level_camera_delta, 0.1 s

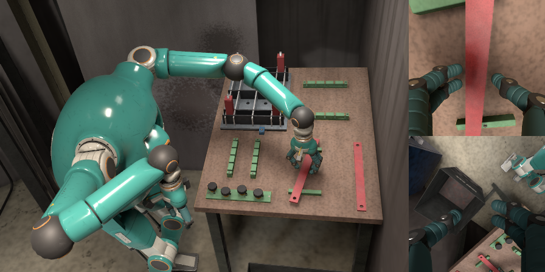R -209 1008 731, 0 100 0, -53 0 85, 39, tips 0 -29 146, 12 27 147, -12 27 147. L 177 1240 1069, 3 100 -2, -91 4 40, 39, tips 0 28 145, 12 -27 147, -12 -28 147. Base. Camera 1267, -10 69 71, 99 14 0

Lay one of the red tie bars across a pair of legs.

R500500500500500500501t500500500i500500500m500500500 L500500500500500500491t500496501i500506500m500505500 B500500500
